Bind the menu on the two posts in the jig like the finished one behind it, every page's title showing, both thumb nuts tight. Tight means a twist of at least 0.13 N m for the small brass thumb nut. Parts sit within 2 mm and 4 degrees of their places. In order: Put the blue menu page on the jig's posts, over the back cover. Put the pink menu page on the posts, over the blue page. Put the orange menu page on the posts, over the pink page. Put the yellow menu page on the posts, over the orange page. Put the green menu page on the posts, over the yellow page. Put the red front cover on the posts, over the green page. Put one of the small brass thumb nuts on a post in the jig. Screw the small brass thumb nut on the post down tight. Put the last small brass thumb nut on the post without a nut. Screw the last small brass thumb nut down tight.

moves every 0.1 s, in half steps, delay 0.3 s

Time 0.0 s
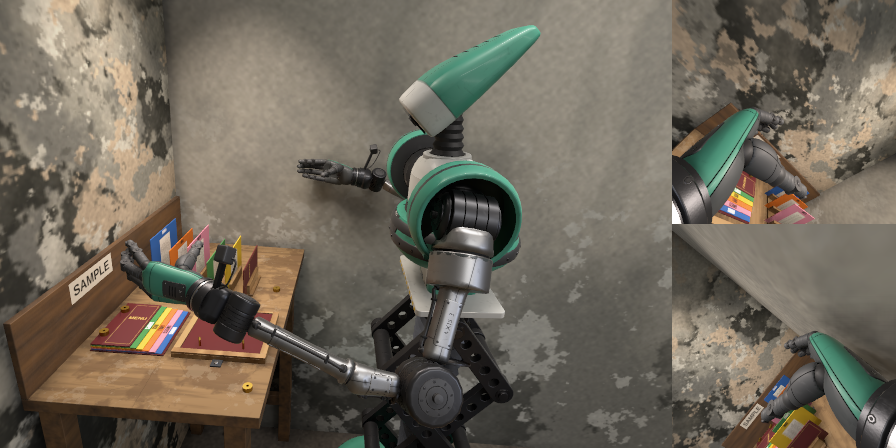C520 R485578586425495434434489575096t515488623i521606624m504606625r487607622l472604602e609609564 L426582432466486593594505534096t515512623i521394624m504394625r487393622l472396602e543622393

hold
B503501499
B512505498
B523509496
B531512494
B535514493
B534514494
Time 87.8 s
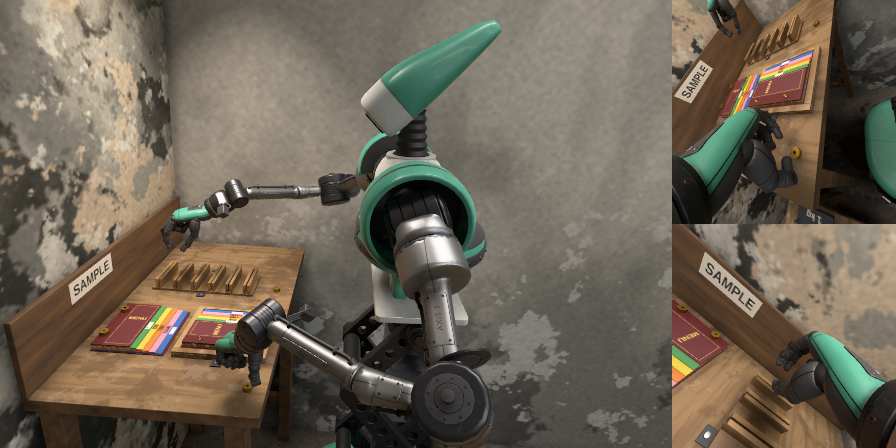C520 R395623528466594495407466487021t515529625i524565625m506565625r490540566l479539560e503594584 L463650429500600501556501417017t517476606i517430608m506457575r490460566l479461560e543598359

hold
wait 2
L501508502
L499518503
L497528503
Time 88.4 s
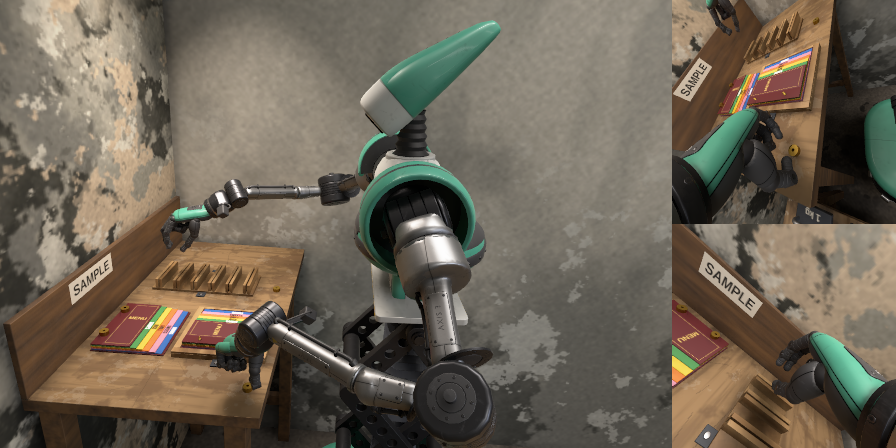C520 R395623528466594495407466487021t515529625i524565625m506565625r490540566l479539560e503594584 L463650429500600500556500417017t517476606i517430608m506457575r490460566l479461560e543598359

L495532504
L495528504
L499522503
L500518500
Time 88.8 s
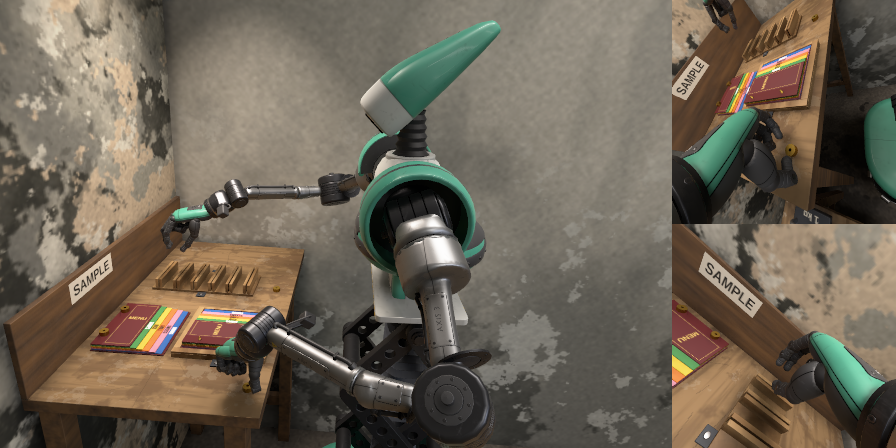C520 R395623528466594495407466487021t515529625i524565625m506565625r490540566l479539560e503594584 L463655429500600500556500417017t517476606i517430608m506457575r490460566l479461560e542601361

L500516500
L500510500
L502510499
hold
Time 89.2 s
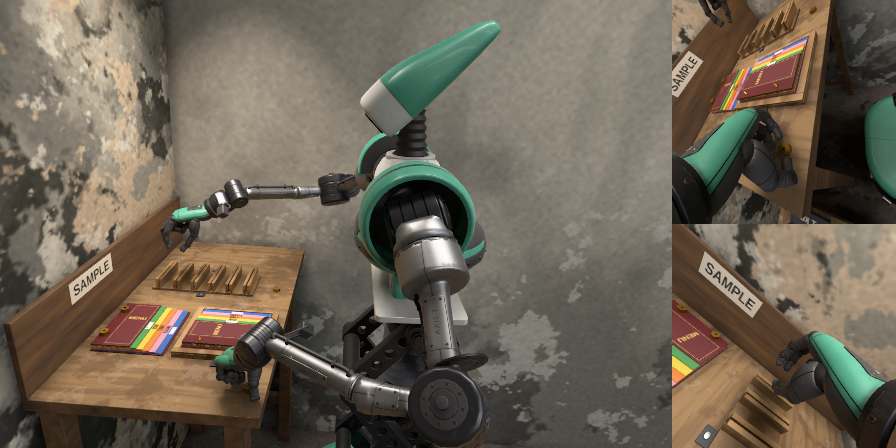C520 R395623528466594495407466487021t515529625i524565625m506565625r490540566l479539560e503594584 L462659430500600501556500417017t517476606i517431607m506457575r490460566l479461560e542602362

Lt501500501
Lt501500502i500499502
hold
Lt501498501i500501501
L502506499t501496501i500504501
L504502499
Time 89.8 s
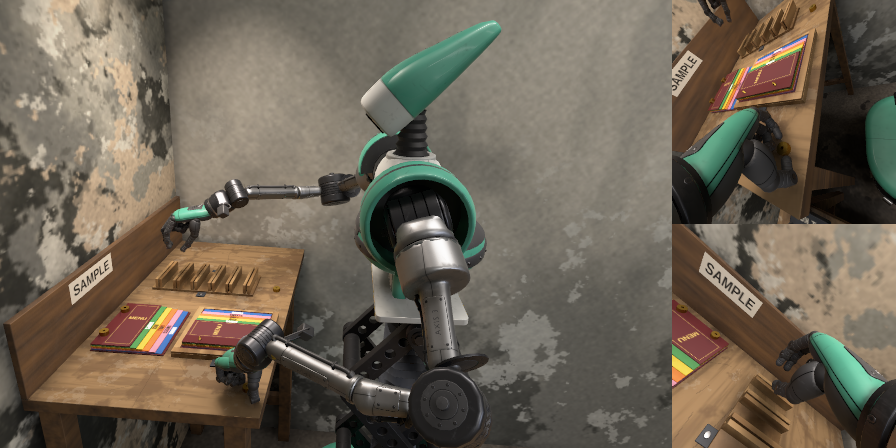C520 R396623528466594495407466487021t515529625i524565625m506565625r490540566l479539560e503594584 L462660430500600500556501417017t517476606i517431607m506457575r490460566l479461560e542602362

L504500499t500496501i500504501e505502503
Lt500497500i500505500
hold
Lt501498500i501505500
Lt500501500i500501500
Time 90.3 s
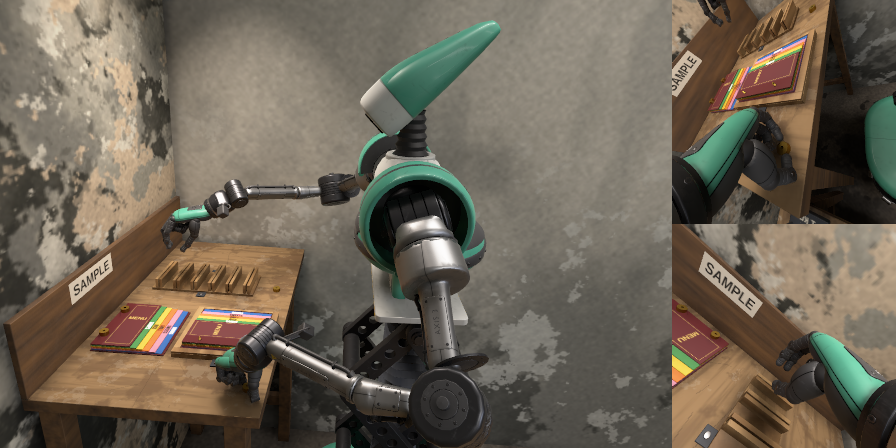C520 R395623528466594495407466487021t515529625i524565625m506565625r490540566l479539560e503594584 L462659430500600500556500417011t517472607i517435608m506457574r490460566l479461560e543602362

Lt500499499i500502499m500500499r500500499l500500499
Lt500497498i500503498m500500497r500500497l500500497
hold
Lt501496499i501505499m500500497r500500497l500500497
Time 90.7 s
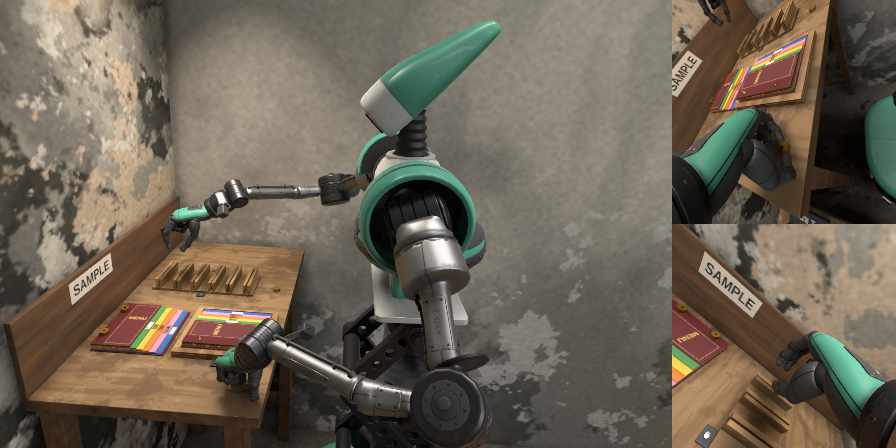C520 R395623528466594495407466487021t515529625i524565625m506565625r490540566l479539560e503594584 L462659430500600500556500417009t517471607i518438608m506457574r490460566l479461560e543602362

L500496500m500500497r500500497
L500490500m500500497r500500497l501500498
L500482500m500500497r500500497l501499498
L498476501498496501500
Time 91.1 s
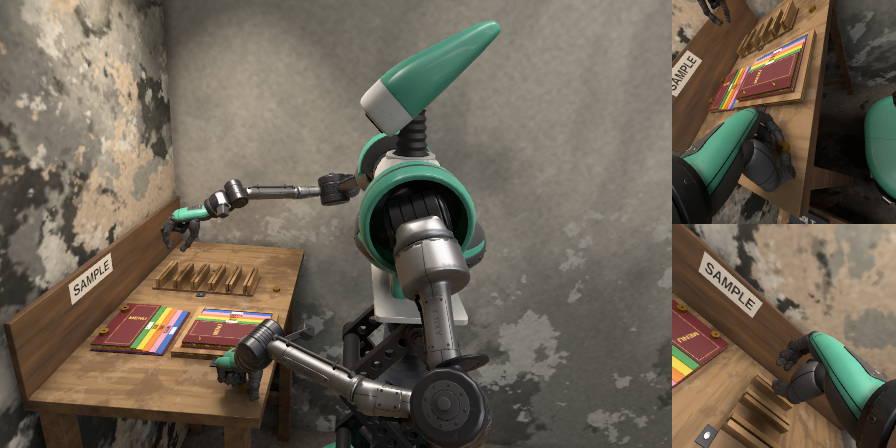C520 R395623528466594495407466487021t515529625i524565625m506565625r490540566l479539560e503594584 L463659430500600500556500417007t518469606i518439607m506457571r490460563l479460556e543602362

L493464504498486501500m500500497r500500497l500500498
L488454508500478500500
L482450514502472499500t500497498m500500497r499499498l500500498
L475448521500466500500
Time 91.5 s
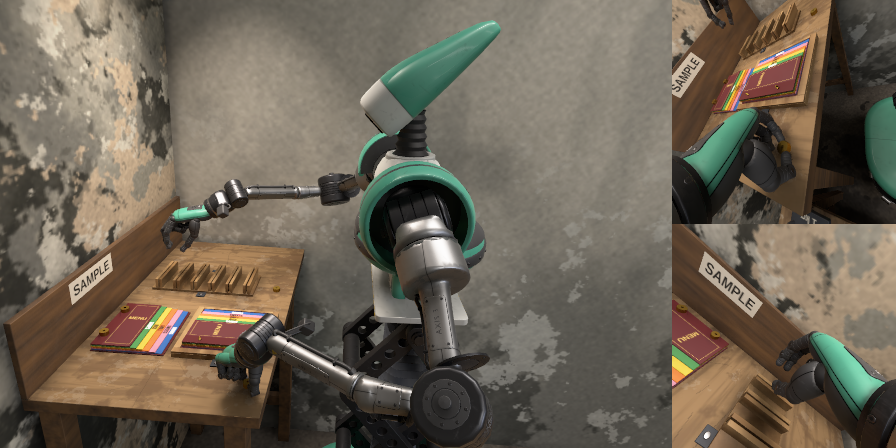C520 R395623528466594495407466487021t515529625i524565625m506565625r490540566l479539560e503594584 L462655430500600500558500419006t518469607i518439608m506457567r491460560l479460554e543602361

L470452525500464500500
L467456528500462500500i501505497m500499499r500499499l500499499
L466464530500462500500
L464470531500464500500
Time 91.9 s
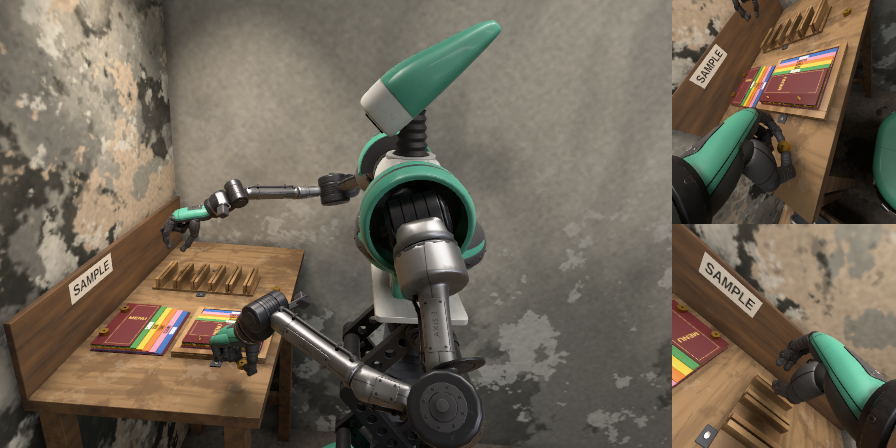C520 R395623528466594495407466487021t515529625i524565625m506565625r490540566l479539560e503594584 L458645433500600500575500434006t518469606i518439608m506457564r490459557l479460552e540607366

L463478533500464500500m500499499r500498499
L461484534500464500500
L461490534500464500500
L461494534498464501500
